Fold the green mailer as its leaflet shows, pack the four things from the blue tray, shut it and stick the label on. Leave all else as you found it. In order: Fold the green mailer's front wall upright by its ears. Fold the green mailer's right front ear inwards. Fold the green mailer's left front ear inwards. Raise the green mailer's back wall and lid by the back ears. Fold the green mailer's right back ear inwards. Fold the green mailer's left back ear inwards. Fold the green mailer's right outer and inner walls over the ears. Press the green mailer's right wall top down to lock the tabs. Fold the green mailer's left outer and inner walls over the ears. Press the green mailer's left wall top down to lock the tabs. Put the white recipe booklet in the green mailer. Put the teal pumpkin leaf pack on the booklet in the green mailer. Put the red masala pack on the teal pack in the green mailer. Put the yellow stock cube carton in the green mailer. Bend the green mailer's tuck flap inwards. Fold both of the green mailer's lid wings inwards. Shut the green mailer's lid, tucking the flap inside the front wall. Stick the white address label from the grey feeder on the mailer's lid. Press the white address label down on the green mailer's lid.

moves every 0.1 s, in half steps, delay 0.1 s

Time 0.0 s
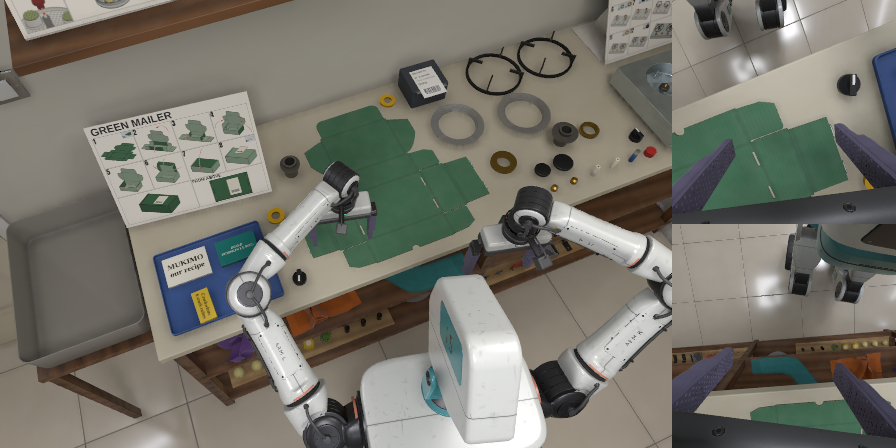C561 R585772371500600500401500484128e652723342 L498794402500600500401500484128e452739344

hold
R500496500 L500496500
R500484500e500484500 L500484500e500484500
R500470500e500468500 L500468500e500468500
R500458500e500458500 L500456500e500458500
R500448500e498456501 L500450500e502456499
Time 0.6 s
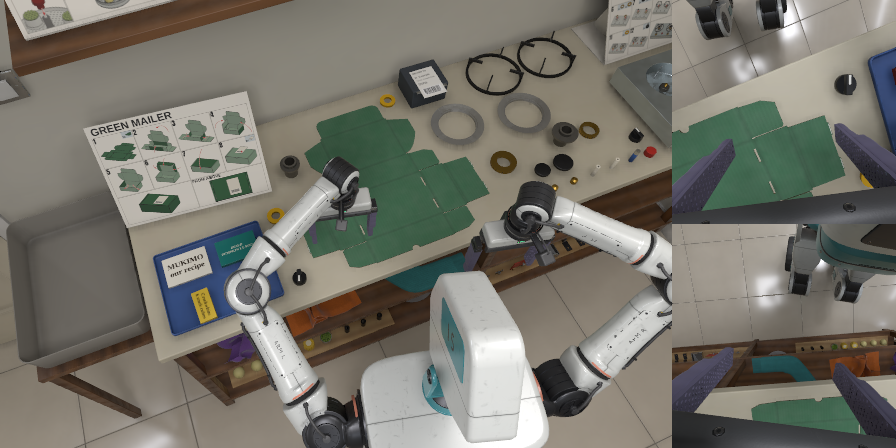C561 R585767371500600500401500484128e651719342 L498789402500600500401500484128e452736344

R500448500e498456501 L500450500e502456499
R500458500e500458500 L500456500e502458499
R500462500e500460500 L500462500e500460500
R500460500e500460500 L500460500e500460500
R500460500e500460500 L500462500e500460500
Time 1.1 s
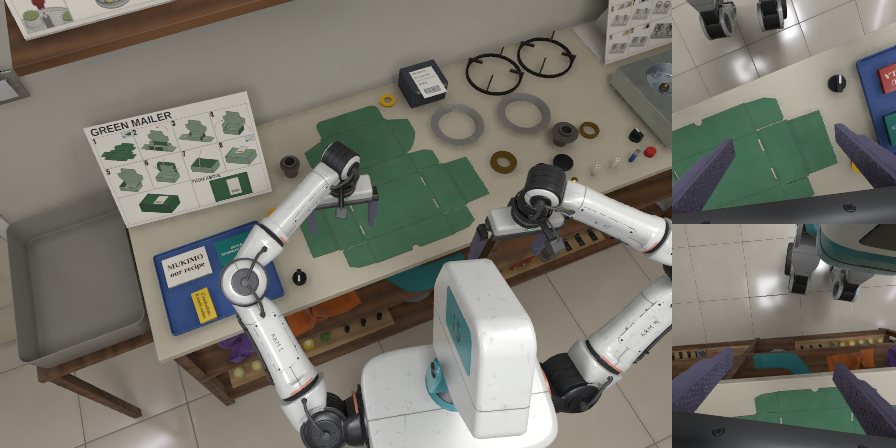C561 R585754371500600500401500484128e651708342 L498777402500600500401500484128e453724344

R500460500e500460500 L500460500e500460500
R500462500e500460500 L500462500e500460500
R500464500e500460500 L500464500e498462501
R500472500e503462501 L500472500e496464501
R500484500e504476501 L500486500e496476501
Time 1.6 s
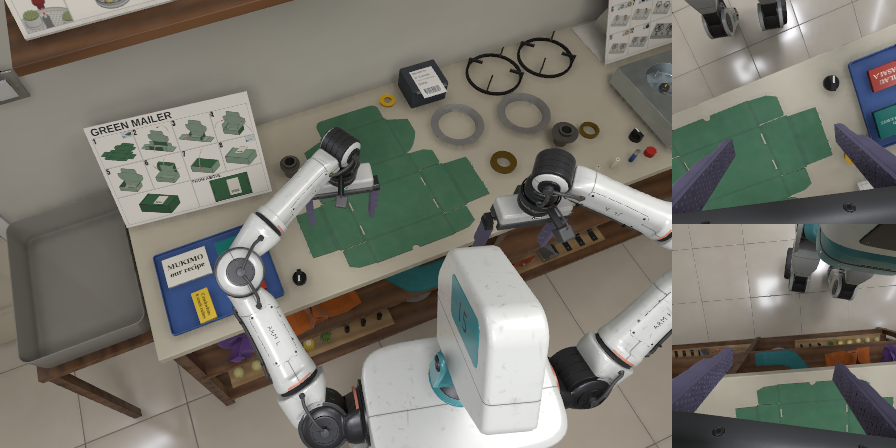C561 R585743371500600500401500484128e651696342 L498766402500600500401500484128e453713344

hold
hold
hold
L500496500
hold
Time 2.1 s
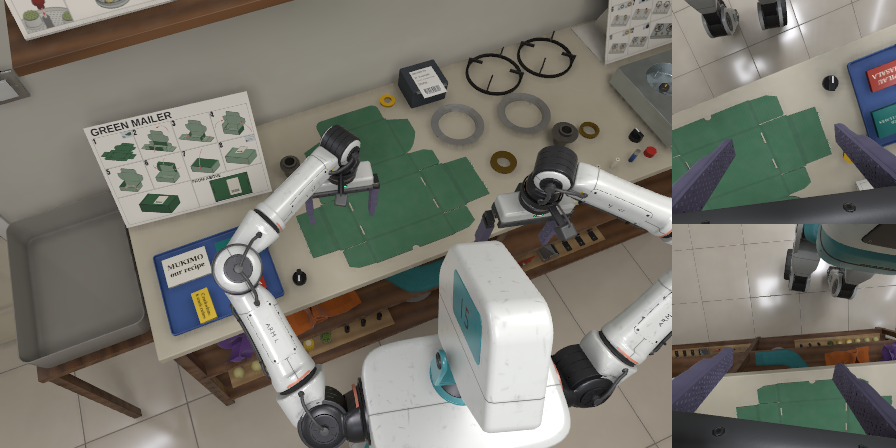C561 R585742371500600500401500484128e652693342 L498765402500600500401500484128e452710344

B500500497
R500500500 B502500491
B504500484
B505500476
B506500467
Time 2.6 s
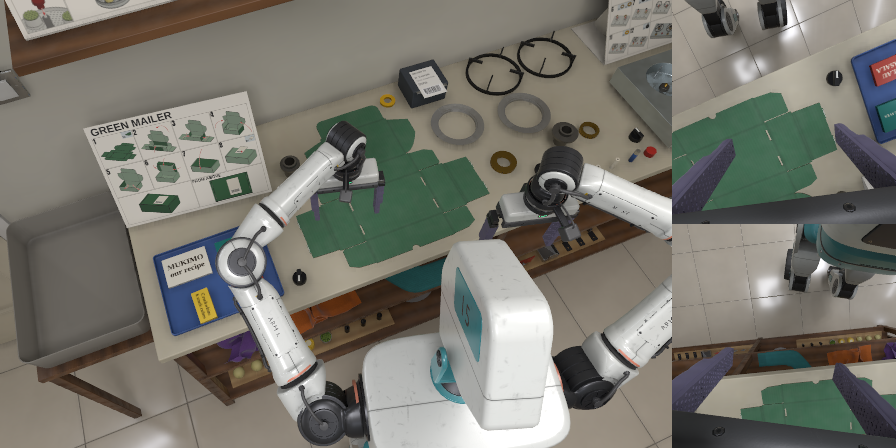C561 R587742371500600500401500487128e653693341 L501765404500600500401500487128e454710347

R502500499 L502500499 B507500460
R502500499 L503500501 B509499453
B511499447
B512499441
B512500436
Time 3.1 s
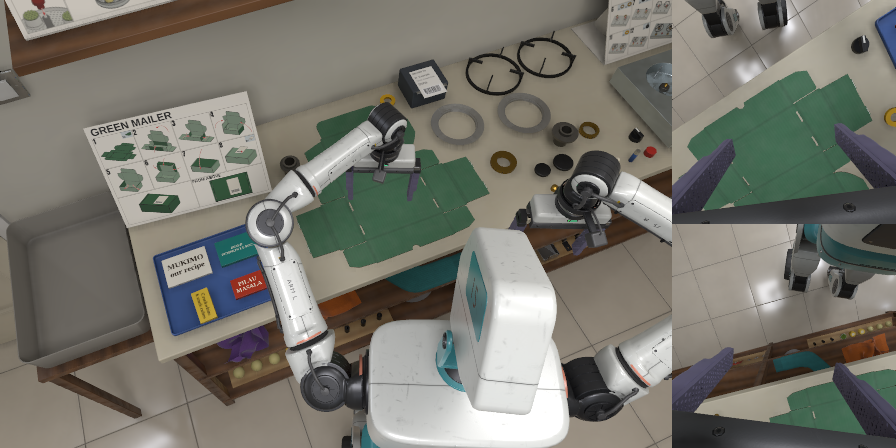C561 R602742368500600500400500505128e661694328 L524765417500600500400500505128e465710367

B513499431
L502500499 B514499427
R502500499 B515499423
B515499421
B515499419
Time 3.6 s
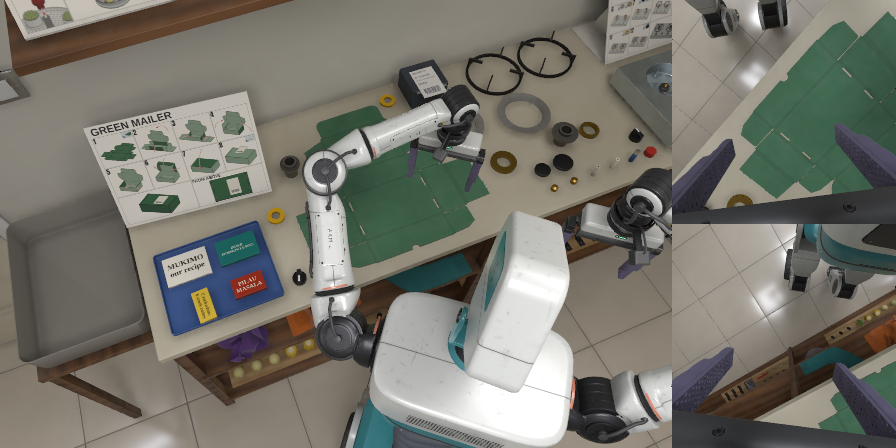C561 R623742359500600500405500532128e668694305 L561765427500600500405500532128e490710394

B516499418
B516499418
B516499419
B515499420
B515499421
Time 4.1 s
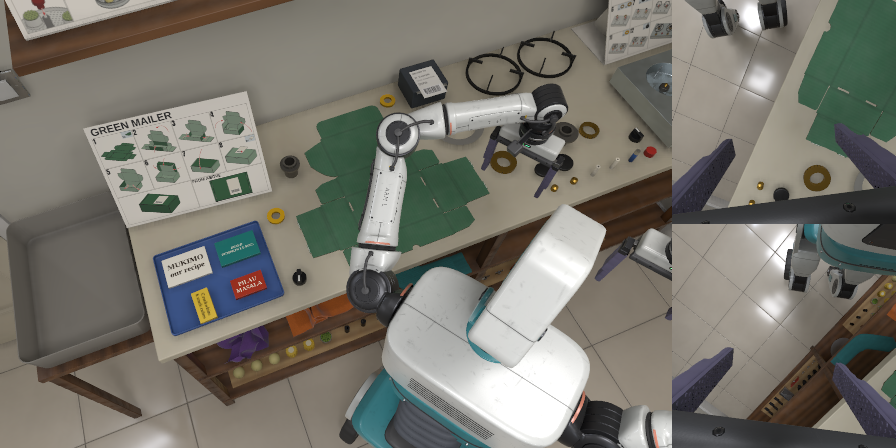C561 R642742342500600500420500560128e669694276 L605765426500600500420500560128e527710416

B515499424
B514499428
B513499433
B512499438
B511499443
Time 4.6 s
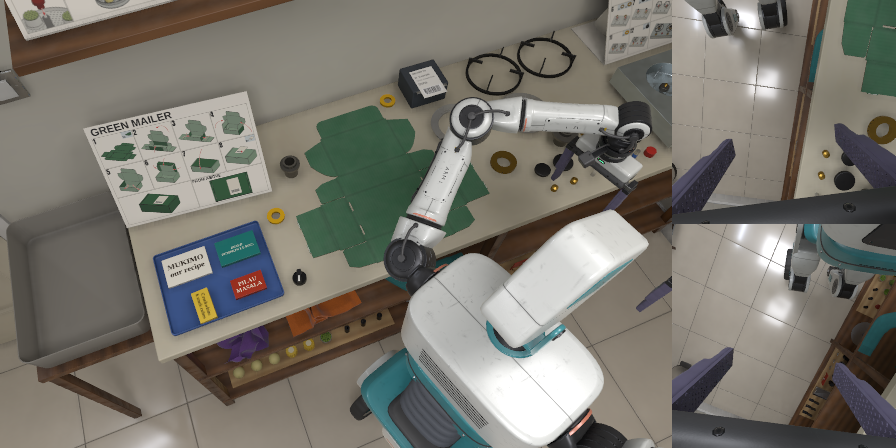C561 R655742322500600500440500580128e661694252 L641765413500600500439500580128e565710426

B510499449
L498498501 B508500455
B507500462
B506500470
R501500502 B505500478
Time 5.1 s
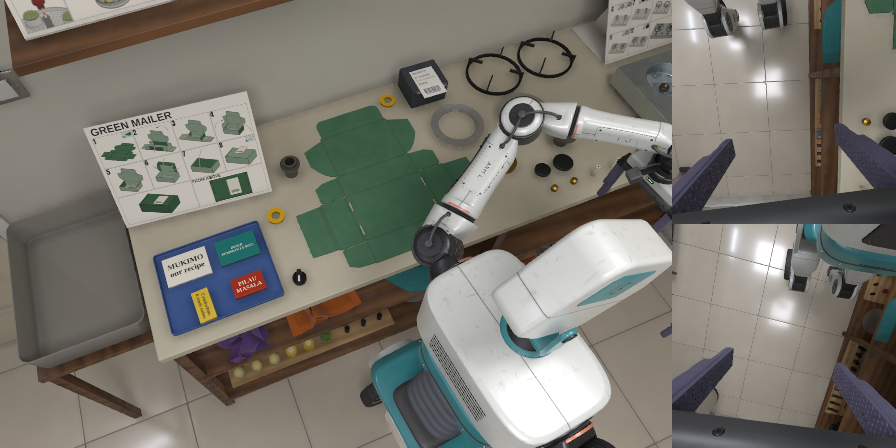C561 R659742308500600500454500589128e653694237 L662765401500600500454500589128e591710426

B503500486
L499500503 B501500494
B500500501
B501500508
B502500516
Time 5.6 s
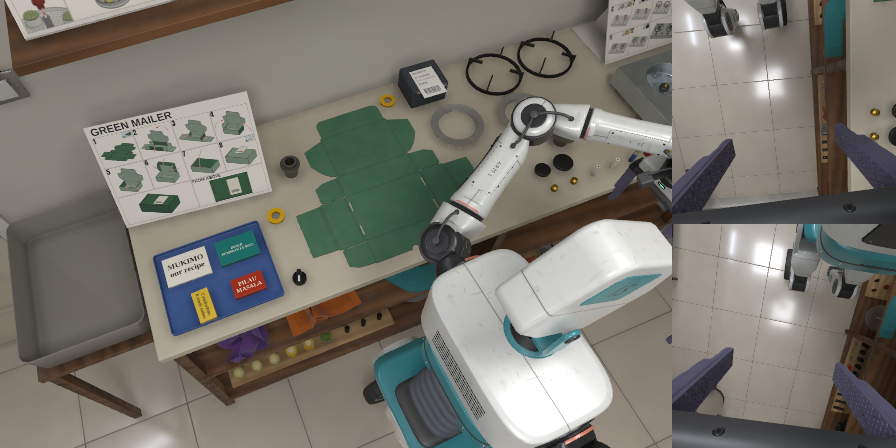C561 R660742306500600500457500590128e651694234 L665765398500600500457500590128e597710426

R501500502 B502500523
L499500503 B503500529
B504500536
R501500502 B505500542
L500502500 B505500548
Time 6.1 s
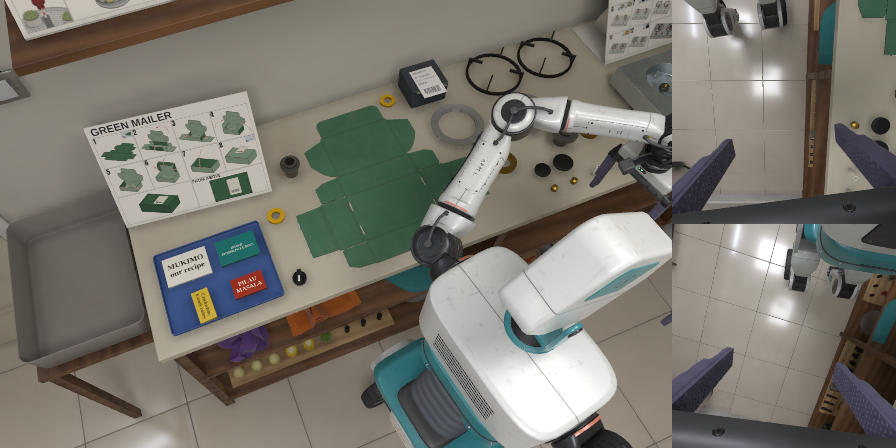C561 R662742317500600500448500585128e659693243 L657765410500600500447500585128e587710429

B506500554
L498500501 B506501559
B507501563
B507500568
B508500572
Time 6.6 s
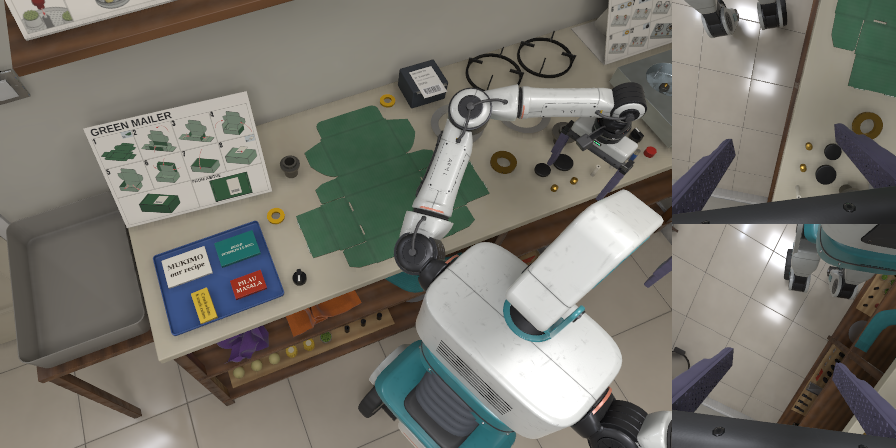C561 R662742340500600500430500572128e675693266 L636765429500600500430500571128e565710432

R500500500 B508501575
B508501578
L498500501 B508501581
B509500582
B509500583
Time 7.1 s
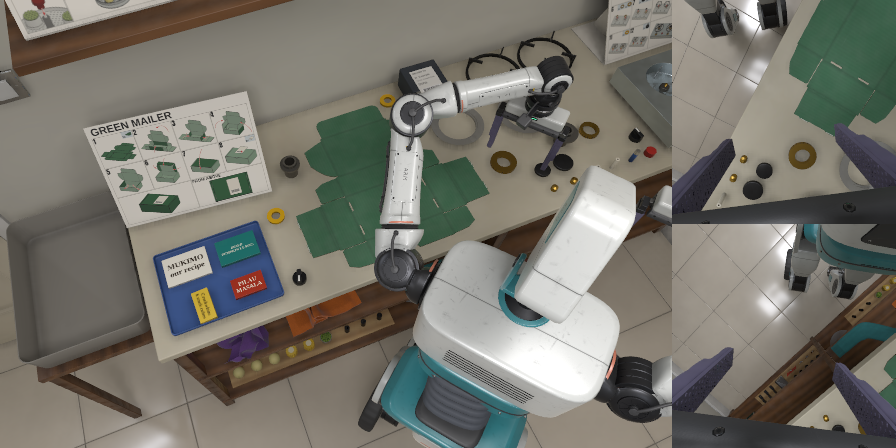C561 R653742369500600500412500548128e688693302 L603765446500600500412500548128e534710429

B509501583
R498500501 B509501583
B509501582
B509501581
B508500579
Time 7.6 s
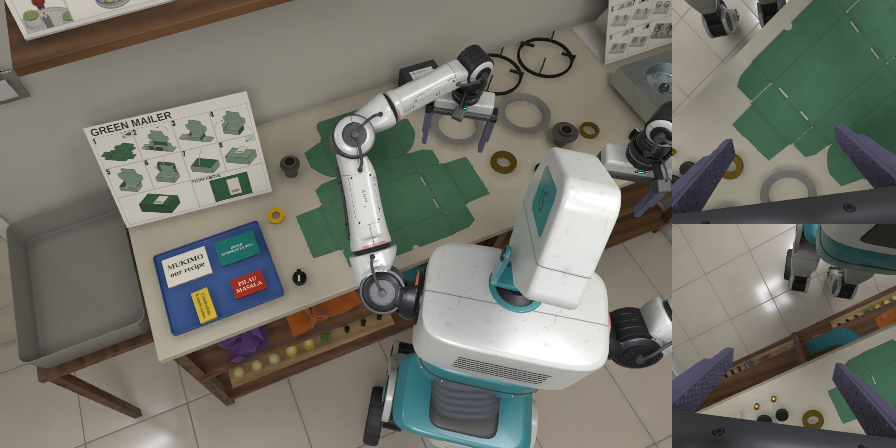C561 R636742396500600500402500518128e690693343 L564765454500600500402500518128e504710416

B508500576
B508501573
B508501570
R500500500 B507500566
B506500561
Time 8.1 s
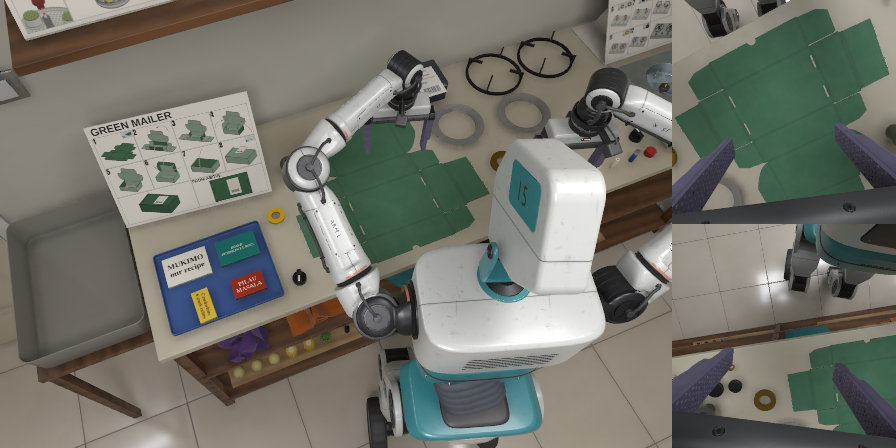C561 R613742415500600500401500490128e680693379 L528765450500600500401500490128e481710396

B506500555
B505500550
L501500502 B505500545
R502500499 B504501538
B503501531
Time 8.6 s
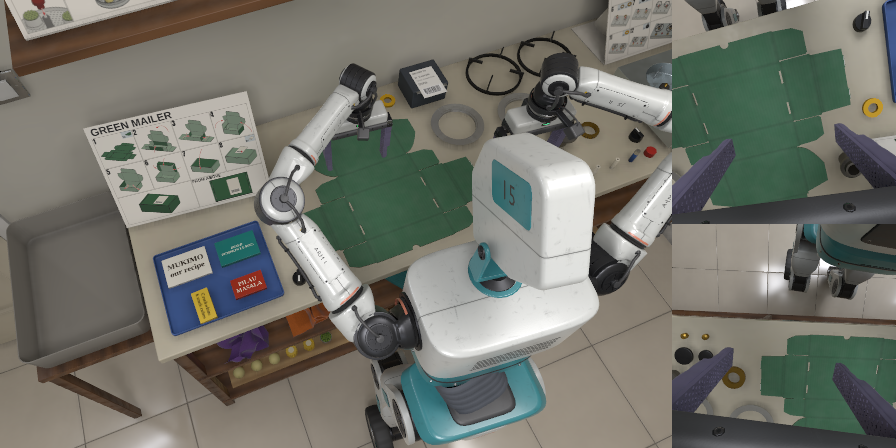C561 R596742423500600500404500471128e667693402 L505765441500600500404500470128e469710378

B503500525
L502500499 B502499519
B501500512
R502500499 L503500501
hold
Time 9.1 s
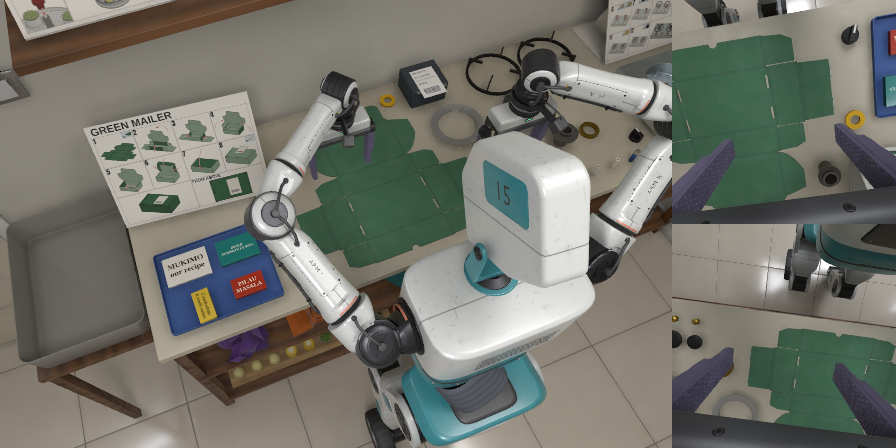C561 R589742425500600500407500463128e660693411 L497765437500600500407500463128e465710370

hold
hold
hold
hold
R496548508501500502484 L507530470499500498483
R494594515499500503467e514530523 L515558442501500497467
